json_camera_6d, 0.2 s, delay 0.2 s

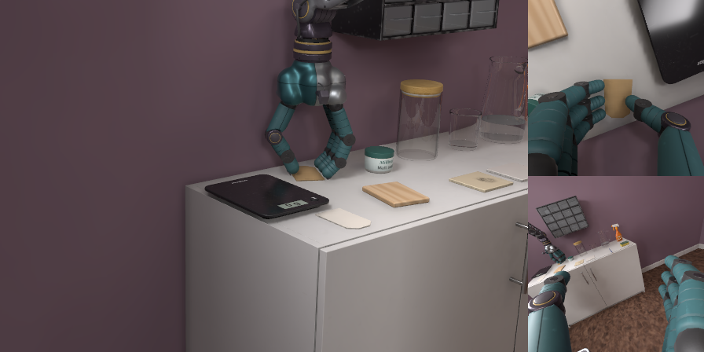R 1194 -43 1427, -40 -15 90, 89 19 42, 202, tips 0 -119 232, 37 116 235, 0 116 235, -37 116 235. L 98 -30 1965, -2 95 30, -98 4 -19, 44, tips 0 35 230, 37 -36 234, 0 -37 233, -37 -36 234. Camera 583, 2 -95 -30
{"right": {"position": [1.194, -0.043, 1.427], "rotation": [0.231, -0.972, -0.053, 0.886, 0.187, 0.425], "gripper": 0.202, "thumb": [0.000, -0.119, 0.232], "index": [0.037, 0.116, 0.235], "middle": [0.000, 0.116, 0.235], "ring": [-0.037, 0.116, 0.235]}, "left": {"position": [0.098, -0.030, 1.965], "rotation": [0.187, 0.298, -0.936, -0.982, 0.035, -0.185], "gripper": 0.044, "thumb": [0.000, 0.035, 0.230], "index": [0.037, -0.036, 0.234], "middle": [0.000, -0.037, 0.233], "ring": [-0.037, -0.036, 0.234]}}

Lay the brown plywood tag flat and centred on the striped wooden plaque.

{"right": {"position": [1.194, -0.043, 1.427], "rotation": [0.231, -0.971, -0.055, 0.886, 0.187, 0.425], "gripper": 0.202, "thumb": [0.000, -0.119, 0.232], "index": [0.037, 0.116, 0.235], "middle": [0.000, 0.116, 0.235], "ring": [-0.037, 0.116, 0.235]}, "left": {"position": [0.098, -0.030, 1.965], "rotation": [0.187, 0.297, -0.936, -0.982, 0.035, -0.185], "gripper": 0.033, "thumb": [0.000, 0.029, 0.230], "index": [0.037, -0.032, 0.233], "middle": [0.000, -0.032, 0.233], "ring": [-0.037, -0.032, 0.234]}}
